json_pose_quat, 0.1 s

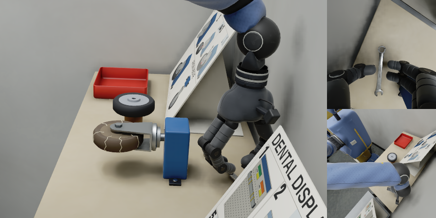R 837 -152 28, -5 -2 -100, -93 -37 6, 24, tips 0 -24 159, 15 23 160, -15 23 160. Base. Camera 655 -967 494, 4 92 -39, 100 -2 4
{"arm": {"position": [0.837, -0.152, 0.028], "rotation": [0.023, 0.829, -0.559, -0.017], "gripper": 0.024, "thumb": [0.000, -0.024, 0.159], "index": [0.015, 0.023, 0.160], "middle": [-0.015, 0.023, 0.160]}, "base": [0.000, 0.000, 0.000]}

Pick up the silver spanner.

{"arm": {"position": [0.836, -0.149, 0.021], "index": [0.015, 0.022, 0.160], "middle": [-0.015, 0.022, 0.160]}}
